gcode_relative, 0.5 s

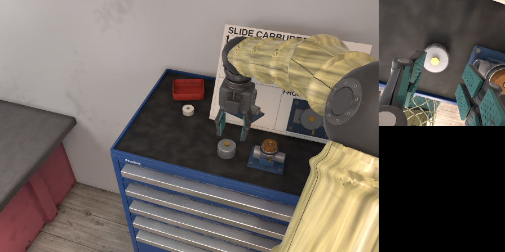R 781 -221 103, 0 1 -100, -20 -98 -1, 54. Base. Camera 67 -205 762, 73 11 -68, 13 -99 -1

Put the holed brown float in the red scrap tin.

G91 G1 X-11.4 Y-85.8 Z5.1
